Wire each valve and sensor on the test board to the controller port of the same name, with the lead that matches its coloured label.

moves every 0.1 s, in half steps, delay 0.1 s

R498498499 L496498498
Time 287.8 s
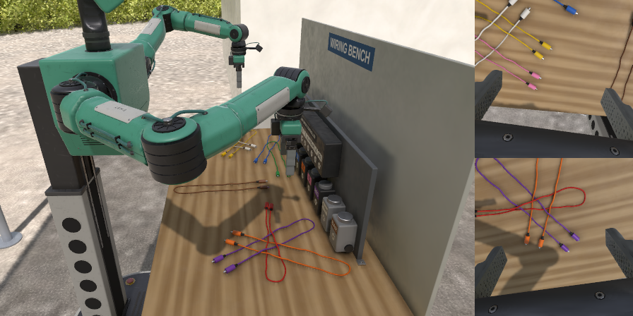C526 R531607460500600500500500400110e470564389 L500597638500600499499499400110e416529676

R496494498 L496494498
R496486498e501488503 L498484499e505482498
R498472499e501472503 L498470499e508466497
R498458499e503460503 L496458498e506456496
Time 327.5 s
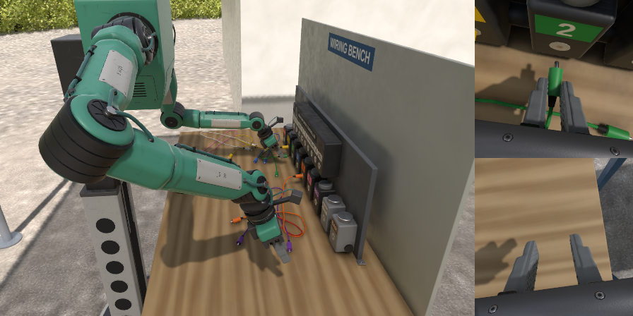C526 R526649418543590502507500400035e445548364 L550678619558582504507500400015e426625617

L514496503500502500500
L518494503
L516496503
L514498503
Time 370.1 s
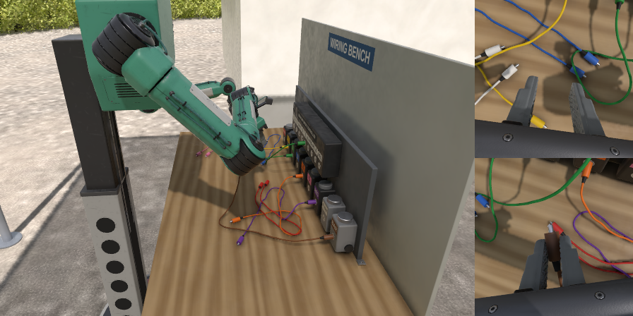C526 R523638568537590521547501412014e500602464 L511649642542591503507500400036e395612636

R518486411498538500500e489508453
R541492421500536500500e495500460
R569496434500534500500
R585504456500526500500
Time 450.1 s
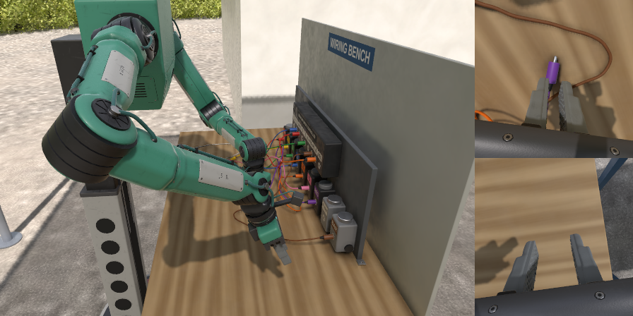C526 R527650418542591503507500400036e446547364 L512674513504600505418500557024e472617595

L498498502
L500502504498500502500
L503522508492502505500
L507542513485502509500
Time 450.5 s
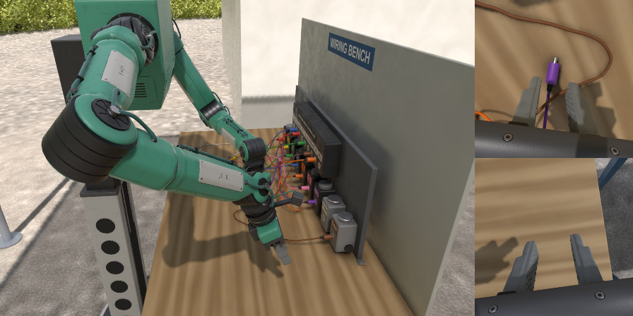C526 R527650418542591503507500400036e446547364 L512674513503600504418500557028e472617596

L507548513487502509500
L504540506492502505500
L500534502494502502500
L498530500
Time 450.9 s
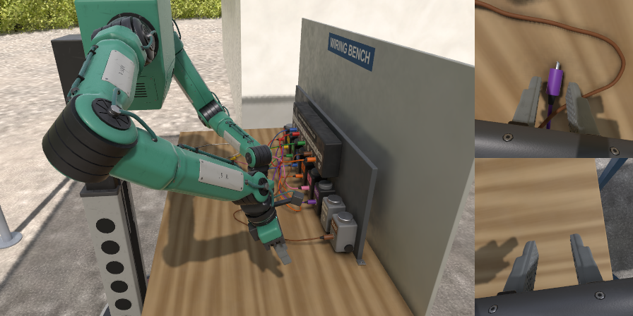C526 R527650418542591503507500400036e446547364 L514684515497600496419500559028e470617598

L498518502
L498504502500500500500
hold
L498498502500500500472
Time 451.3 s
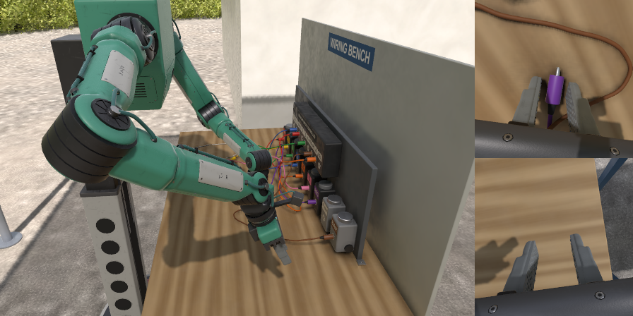C526 R527650417542591503507500400036e446547364 L514688514497600495419500559028e469618597

hold
hold
hold
hold
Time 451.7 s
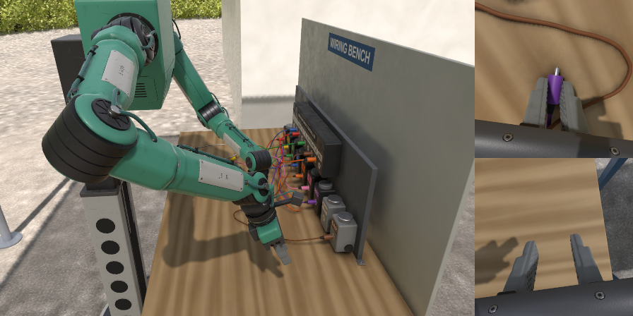C526 R527650418542591503507500400036e446547364 L514688514497600495419500559015e469618597

hold
L498492502
L498470500
L500442500498498500500
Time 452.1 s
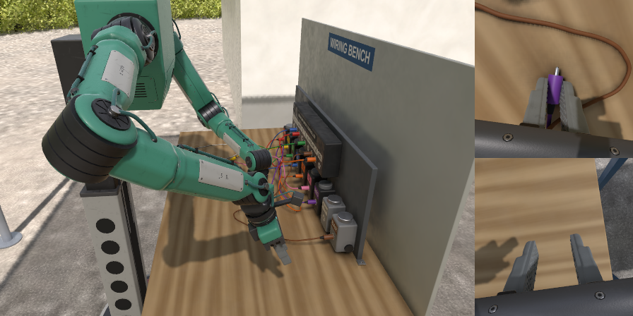C526 R527650418542591503507500400036e446547364 L514686514497600495419500559015e469618597

L502418502498490502500
L502402504498480502500
L506398504496462504500
L508406503492448503500
